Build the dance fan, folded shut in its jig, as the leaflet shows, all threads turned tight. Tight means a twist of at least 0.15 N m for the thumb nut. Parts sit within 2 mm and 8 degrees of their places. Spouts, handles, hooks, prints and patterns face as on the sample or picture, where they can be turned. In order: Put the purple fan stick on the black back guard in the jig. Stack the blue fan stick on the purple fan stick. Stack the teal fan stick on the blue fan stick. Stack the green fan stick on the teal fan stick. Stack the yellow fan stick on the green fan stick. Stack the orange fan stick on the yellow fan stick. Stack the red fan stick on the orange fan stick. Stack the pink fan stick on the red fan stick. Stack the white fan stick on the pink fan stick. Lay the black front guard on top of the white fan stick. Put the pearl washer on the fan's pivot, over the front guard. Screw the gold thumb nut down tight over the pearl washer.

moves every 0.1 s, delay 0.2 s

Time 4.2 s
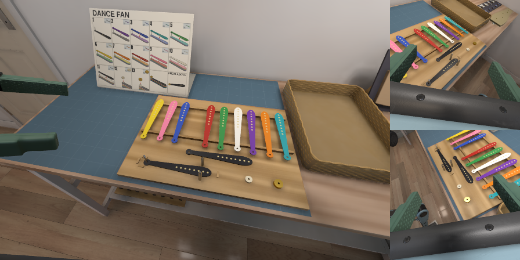C549 R573545279423549542548500588110e638577213 L454541293586537535540495408110e386593260

hold
B500497497
B500491491
B499483483
B499475477
B499472474
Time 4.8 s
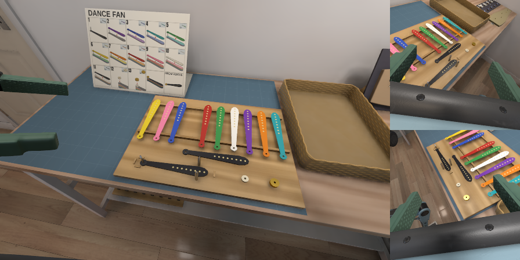C549 R574545279424549542548500588110e639577212 L455541293586537535539494408110e387593260

B499472474
B499476477
B499483483
B500492492
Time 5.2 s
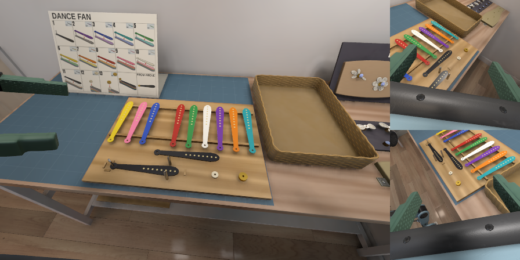C549 R573545279423549542548500588110e638577213 L454541293586537535540494408110e386593260

hold
hold
hold
hold
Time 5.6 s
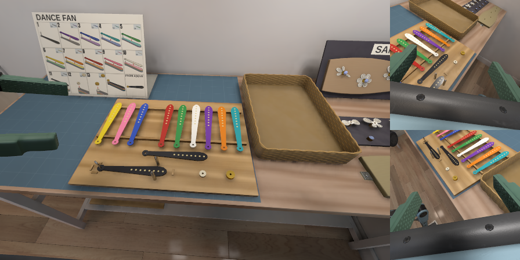C549 R574545279423549542548500588110e639578212 L455541293586537535540494408110e386593260

hold
hold
R501506506498502498460 L506504508498497501460
R503513513496505496460 L513509517496493503460
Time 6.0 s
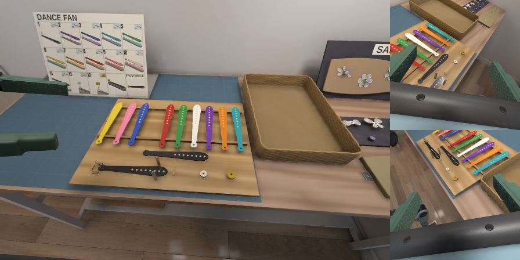C549 R573545279423549542548500588110e638577213 L454541293586537535540495408110e386593260

R506520521494508494460 L520515525494489505460
R507525526493510493460 L524519529493486506460e505489517
R507527528492512492464 L528521528493485507460e512490523
R507527528492512491500 L531523524492485507469e519491526
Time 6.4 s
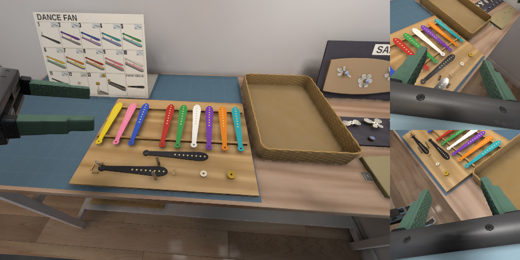C549 R576553288433559545557502582061e641571212 L463547303577546544554490416067e387589265

R508527529492512491500 L533525519492484507500e524493528
R507527528492512492500 L532527514492484507500e530496527
R507525525492511493500 L528525509493486506500e528497522
R508522523493510493500e501420509 L525522506494488505500e521492519
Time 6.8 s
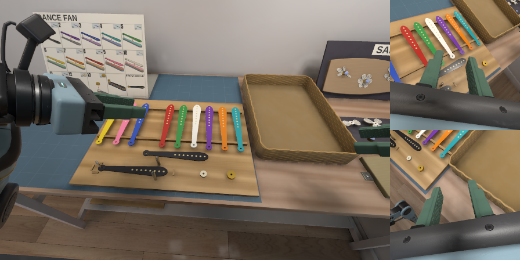C549 R579565300450572547571504570040e646553214 L476558311560559553572488432036e397586276

R508522522493510493500e492423518 L523522504493487505500e517486519
R506524524493510492500e485432530 L525524505492486506500e519481522
R505522523494510493500 L527526507492486507500e523479523
R504517518495508495500 L527526510492485507500e528479522
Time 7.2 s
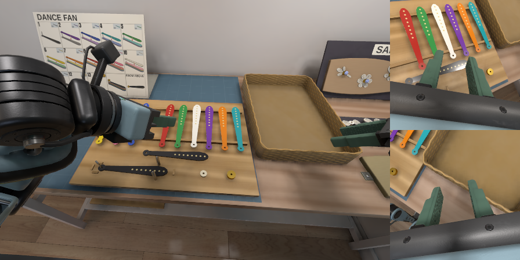C549 R582577311468584544582501557040e643519222 L489570314541571557587488452036e406580286

R503510511497505497500 L528525512492485506500e530477521
R501505505 L529524514492485506500e531472520
R500501501 L529524515492485507500e533471518
L528523514492486506500e535474514
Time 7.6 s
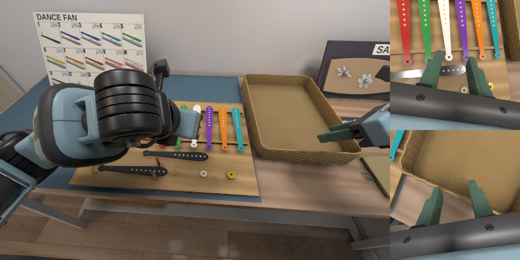C549 R583581315474587543586500551040e638510230 L500580319523580556596493472036e419570295

L525521512493487505500e534477511
L518515509495490504500e526481507
L512509505496494503500e517487504
L505503502e507495501
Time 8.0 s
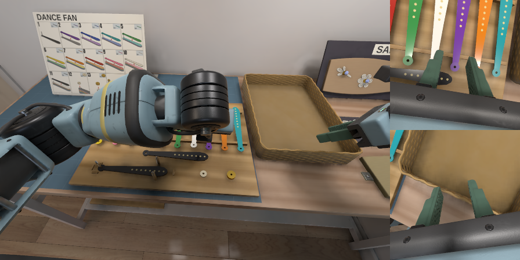C549 R583581315474587543586500551040e638510230 L511589325505586550600499491036e433559300

Le500499500
L500500500
hold
L500504500500500499496
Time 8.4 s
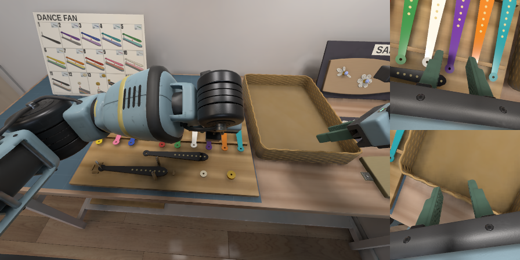C549 R583581315474586543586500551040e638510230 L512590325503587548600500493036e435558300

L500512500e496497501
L499520499500500500496e495496501
L499525499e496504499
L499524499500500500496
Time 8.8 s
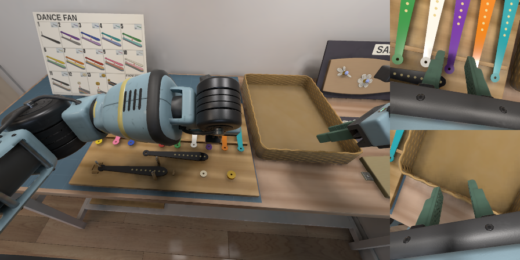C549 R583581315474586543586500551040e638510230 L512596325503587549600500493028e434557301

L499519500
L500512500
hold
hold
